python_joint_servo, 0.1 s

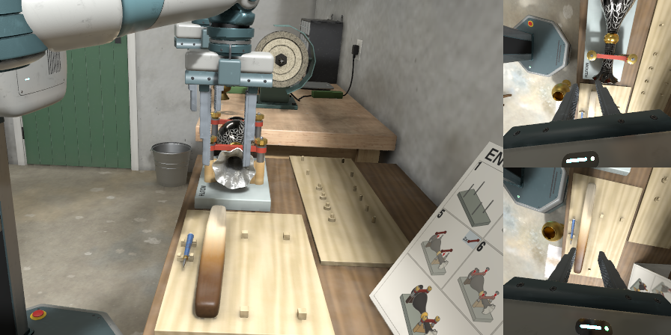R joints 94 48 -84 107 -85 97 -40, 581 -267 1003, 0 0 -100, 99 17 0, 52. L joints 99 18 -86 112 101 -93 -154, 488 0 1029, 0 1 -100, 93 36 0, 40. Torso joints 679. Base. Camera 698 -979 1237, -10 94 -33, 99 12 5
right.servo_j([1.635, 0.831, -1.465, 1.872, -1.490, 1.701, -0.696])
right.gripper.move(0.052)
left.servo_j([1.733, 0.317, -1.496, 1.962, 1.761, -1.630, -2.686])
left.gripper.move(0.040)
torso.move(0.679)
base.move(0.000, 0.000, 0.000)

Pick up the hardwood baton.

right.servo_j([1.637, 0.819, -1.468, 1.864, -1.491, 1.705, -0.692])
left.servo_j([1.729, 0.328, -1.495, 1.965, 1.758, -1.627, -2.694])
base.move(-0.006, -0.011, -0.031)
